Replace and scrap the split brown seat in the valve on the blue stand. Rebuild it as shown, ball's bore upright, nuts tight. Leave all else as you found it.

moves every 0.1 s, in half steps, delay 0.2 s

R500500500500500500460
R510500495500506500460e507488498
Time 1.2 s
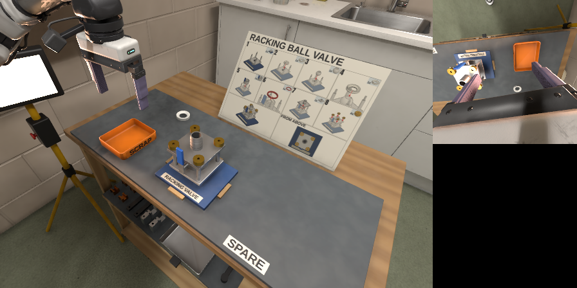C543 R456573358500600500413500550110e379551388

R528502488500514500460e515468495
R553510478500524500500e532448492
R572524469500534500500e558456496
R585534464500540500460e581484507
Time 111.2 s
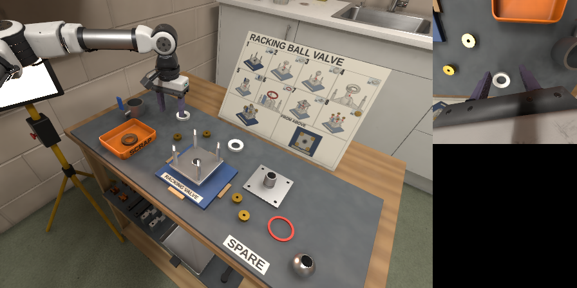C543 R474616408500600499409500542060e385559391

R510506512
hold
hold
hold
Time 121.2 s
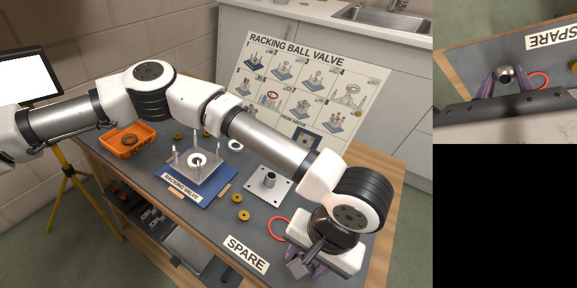C543 R551619291500600500420500560044e477556345

R446438559499500501500
R441436563
R437438565
R436442566
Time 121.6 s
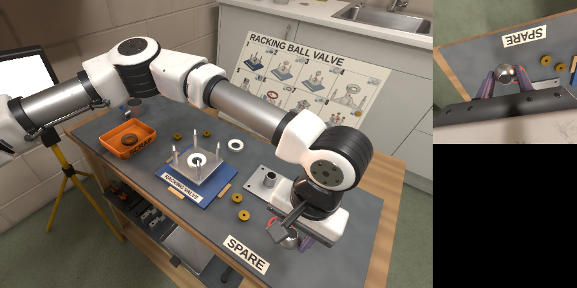C543 R543609300501600500420500560044e470551354

R435444567
R436446569
R435450570
R430456572e417474545
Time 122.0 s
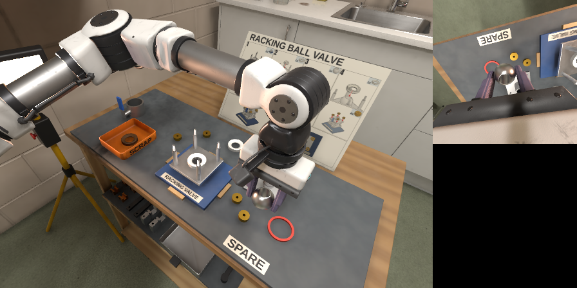C543 R528596316500600500420500560044e452542369

R429462573e414478543
R428472575e412488541
R428484578e411500540
R433502572e415510536
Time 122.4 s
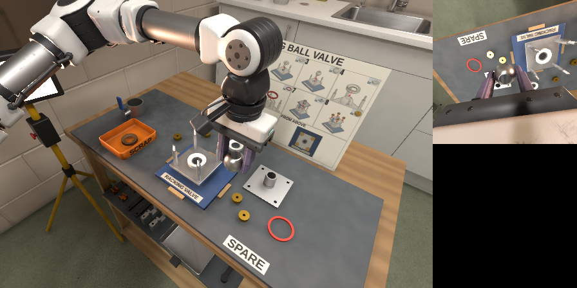C543 R513587331500600500420500561044e434538379

R441524560e426518530
R456546544
R469566531
R481570521
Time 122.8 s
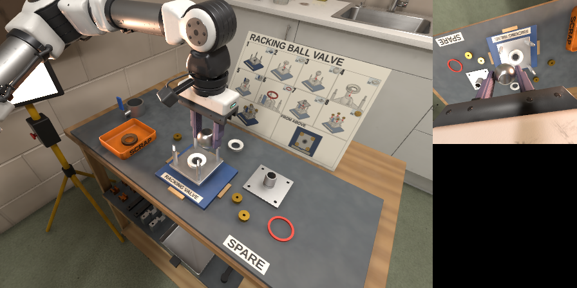C543 R500590345500600500420500560044e418542386

R490562510
R497540503
R499516499
R500502500
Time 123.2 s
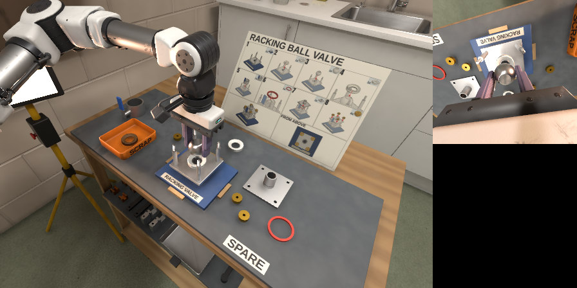C543 R497603349499600500420499560044e415547388

R500498500
hold
R500502500
R500506500
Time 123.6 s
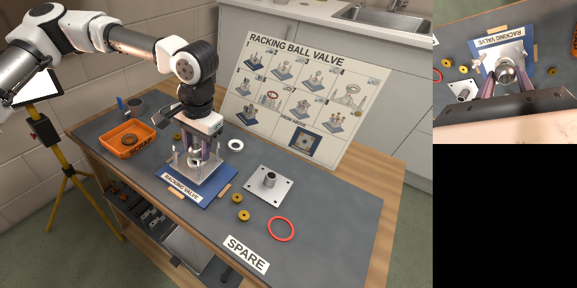C543 R497605349500600500420500560044e415548388

R501508499
R501510499
R499510499
R499510499
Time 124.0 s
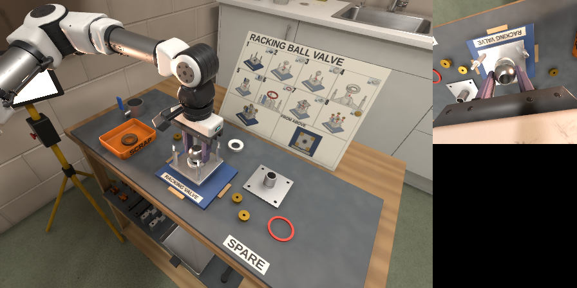C543 R497606349500600500420499560044e415549388

R500506500
hold
hold
R500502500500500500516
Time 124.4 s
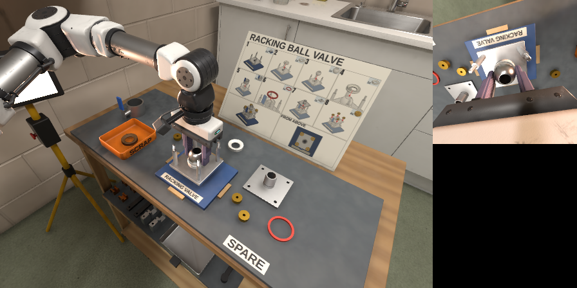C543 R497608349500600500420500560044e415550389

hold
hold
hold
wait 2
R500490500
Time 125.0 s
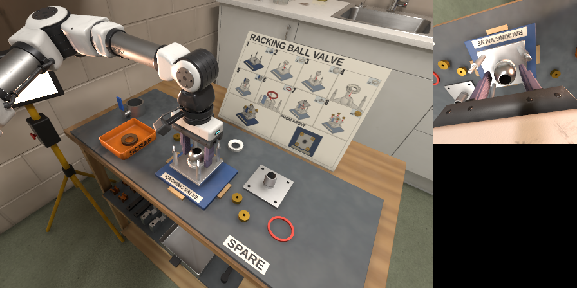C543 R497609349500600500420500560060e416550389

R500472500
R500454503
R502444504
R509440511
R519442518
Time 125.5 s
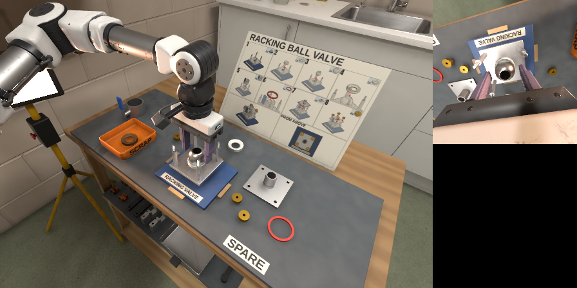C543 R497603349500600500420500560060e415547388

R532458533
R546478548
R557504559
R565528566
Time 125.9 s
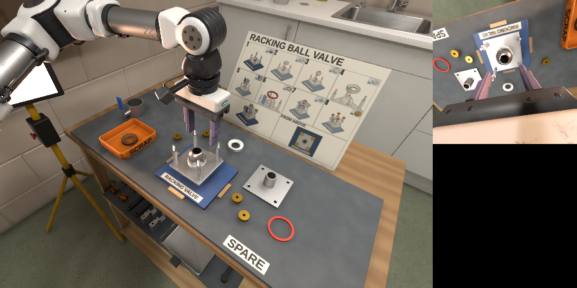C543 R501592353500600500420500561060e417543386

R566548567
R563562564
R556572557
R547580549
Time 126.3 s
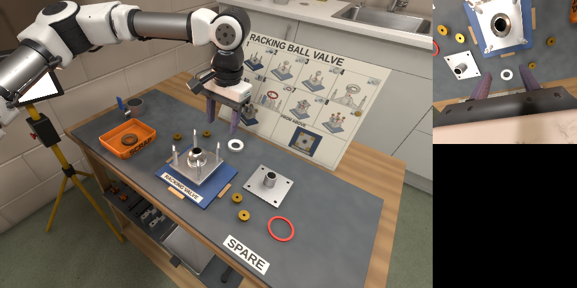C543 R514596366499600500420500560060e426547385

R534578537
R519568521
R509548508
hold
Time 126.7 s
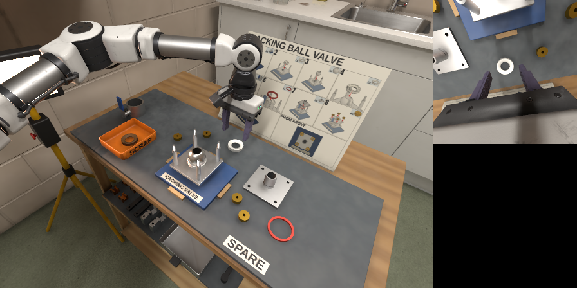C543 R524611376499600500420500560060e434556384

R501504501
R500500500
hold
R500508500
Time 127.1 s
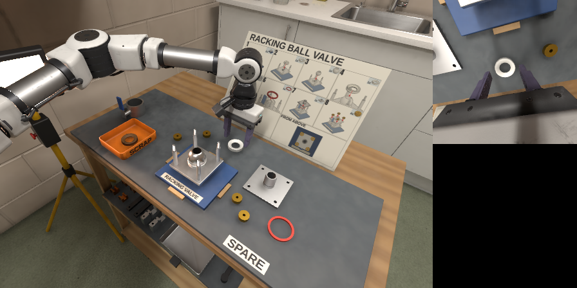C543 R525618378500600500420500560060e435559384

R500520500
R500528500
R500528500
R500520500
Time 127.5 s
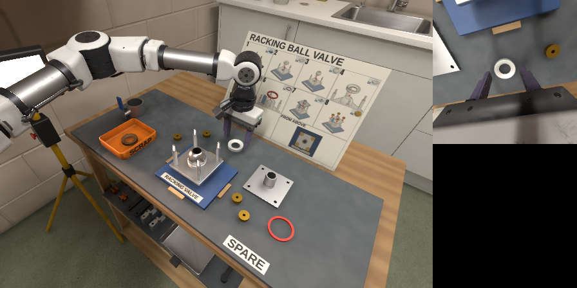C543 R525621378500600500420500560060e435561385

hold
hold
hold
R500500500500502500483
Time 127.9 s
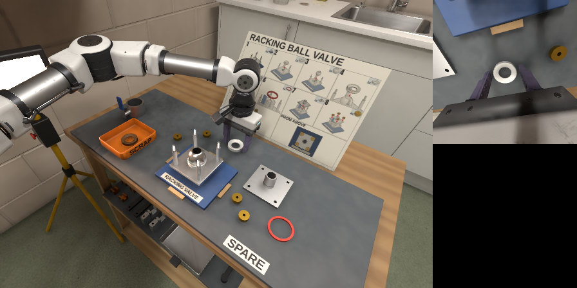C543 R525624378500600500420500560060e435562385

hold
hold
hold
hold
hold
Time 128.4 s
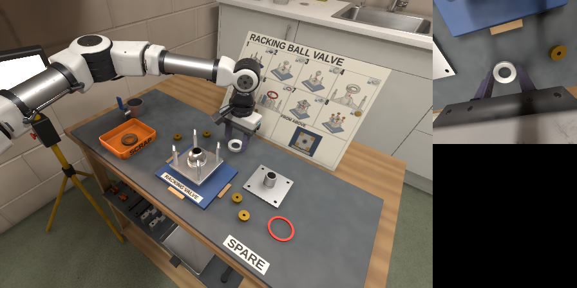C543 R525624378500600500421500561047e435562385

R500488500500500500494
R500466500
R497436497
R493412493
R482398484
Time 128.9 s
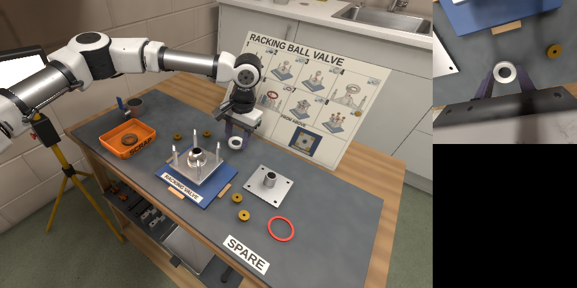C543 R525619378500600500421500561047e435561385

R474396473
R460406460
R447422445
R434446433
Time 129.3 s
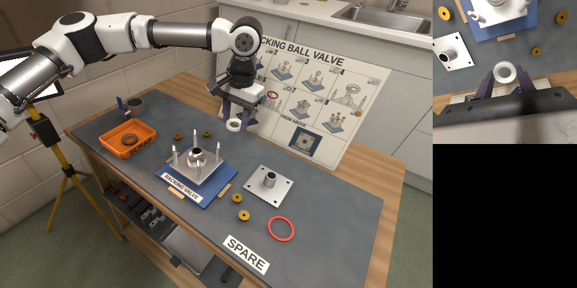C543 R520598373500600500421500561047e432551384

R426474423
R426504423497498500500
R432530429
R447546445
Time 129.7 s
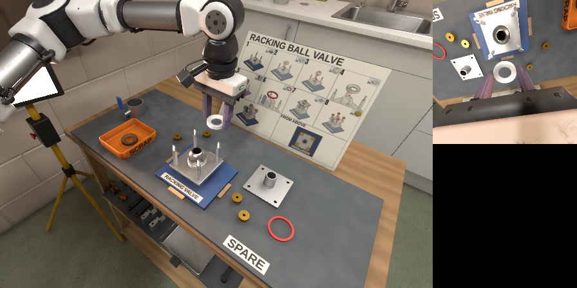C543 R506589359500600501421500561047e422543385

R468552467
R487540485
R497520494
R499504499500502500500
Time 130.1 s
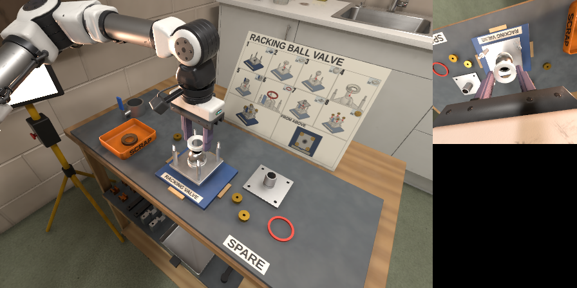C543 R497599349500600500420500560047e415546388

hold
R500500500
R500502500
R501508499
R501510499
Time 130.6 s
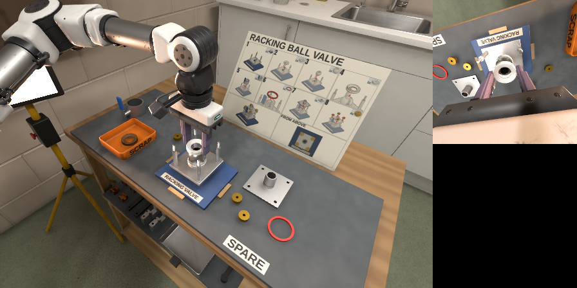C543 R496599349500600500421500561047e414546388

R500512500
R500512500
R500512500
R500508500
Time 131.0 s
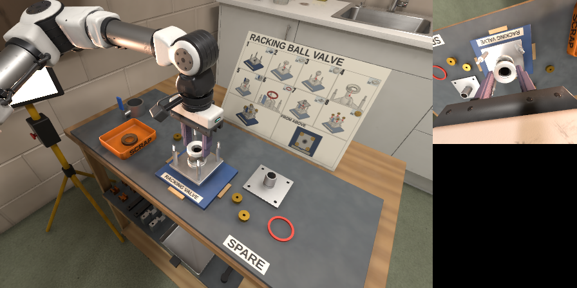C543 R497601349500600500421500561047e415547388

hold
hold
R500502500500500500522
hold
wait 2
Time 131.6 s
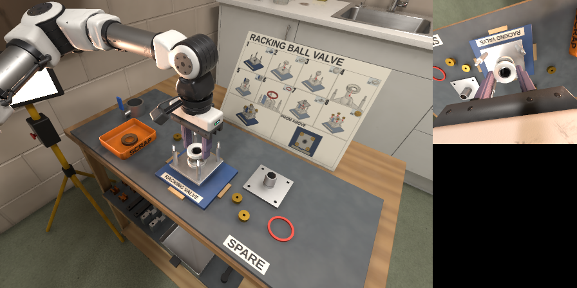C543 R497602349500600500421501561047e415548388

hold
R500500500
R499492501
R497474503
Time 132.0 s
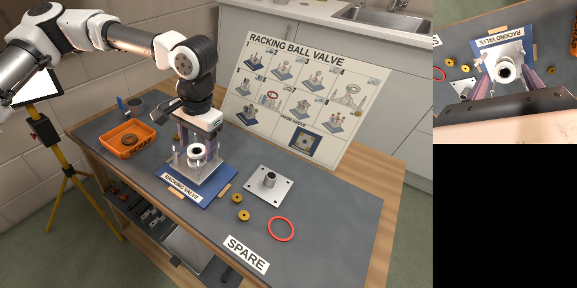C543 R497603349500600500421500561069e415548388

R492462512500498500500
R478460526
R461464548500498500500
R444472566500496500500e425490504
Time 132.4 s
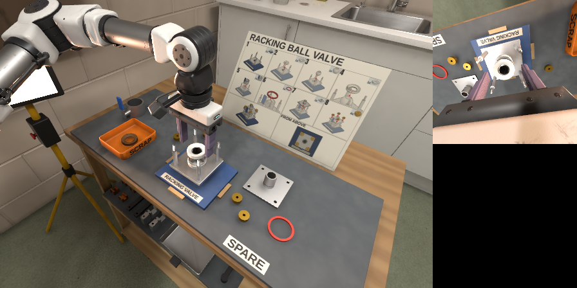C543 R496598350500600500421501561069e413546388

R435482576
R431490580501496501500
R431496583
R431502583500496500500
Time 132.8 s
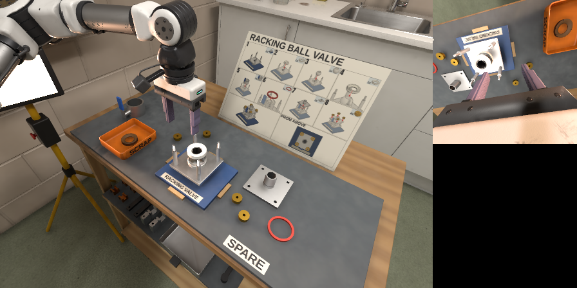C543 R485592362501600500419501559069e399544389

R431504583500496500500
R429506582500496500500
R429508582
R431512583501496501500
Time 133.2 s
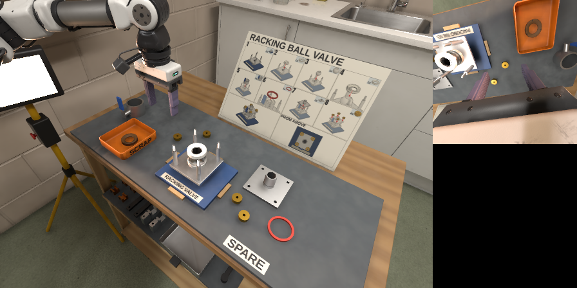C543 R469592382501600500418501557069e377549388

R431514583
R432514582501496501500
R432516579500496500500
R433518577500496500500
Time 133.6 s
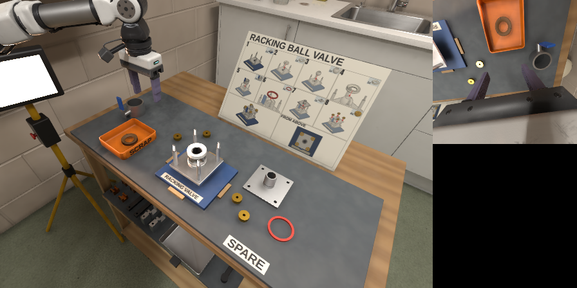C543 R456594398500600500417500555069e368552385

R443520567
R457520553501498501500
R473514532
R488506516
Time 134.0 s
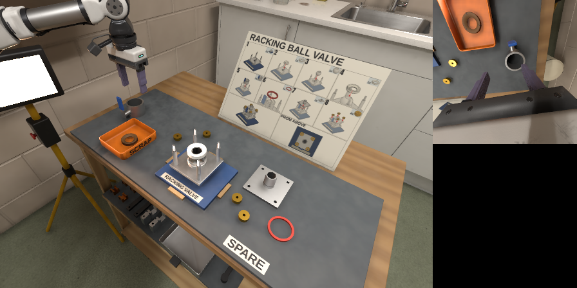C543 R443598414501600499415501553069e359557383

hold
R501500499
hold
R501510499
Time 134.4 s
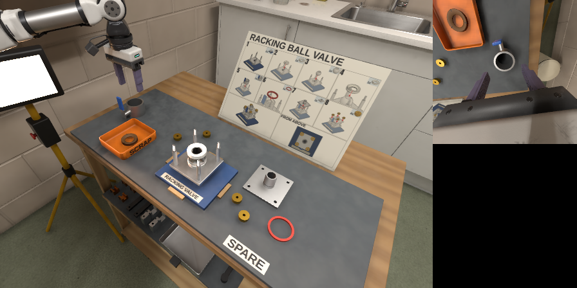C543 R439600418500600500415500552069e357558382

R501530499
R501548499
R500554500
R500552500
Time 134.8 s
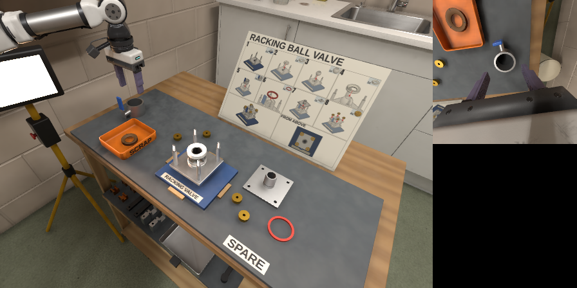C543 R439602418500600500415500553069e357559382

R499552499
R500548500
R500544500
R501530499
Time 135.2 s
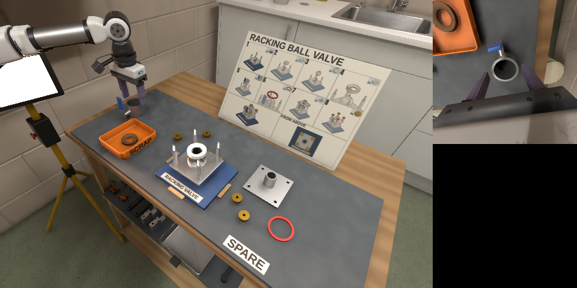C543 R439615418500600500415500553069e356566382

R500514500
hold
hold
hold
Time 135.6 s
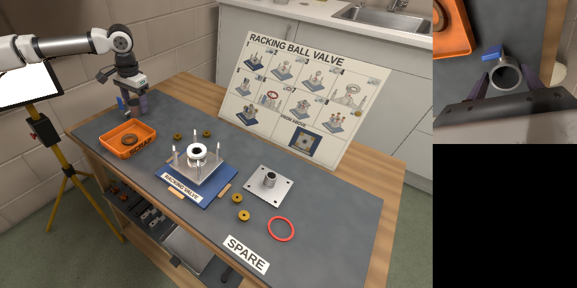C543 R439620418500600500415500553069e356568382

R500500500500500500480
hold
hold
hold
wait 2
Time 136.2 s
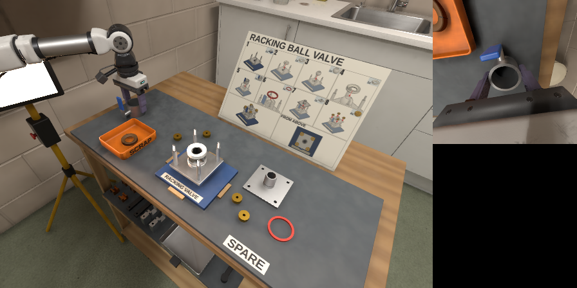C543 R439620418500600500415500552059e356568382

R501490499
R503472497
R511448488
R523430472500502500500
R537426455
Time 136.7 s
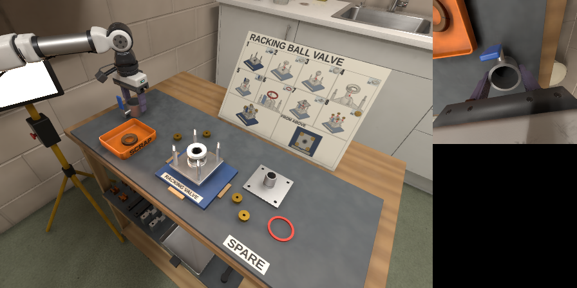C543 R440617417500600500415500552059e357565382

R549430442500504500500
R556440434
R560446430497504500500
R562454427497504500500
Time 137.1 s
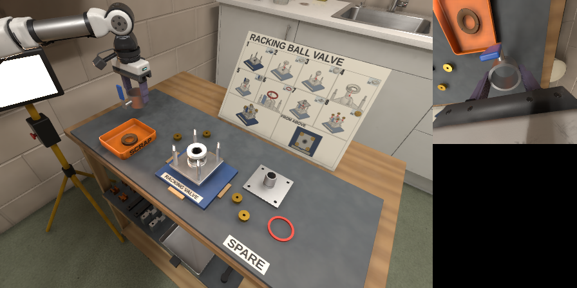C543 R448602407500600501416500554059e362557384

R564460426500504500500
R565464424500504500500
R565468421
R567470423500504500500
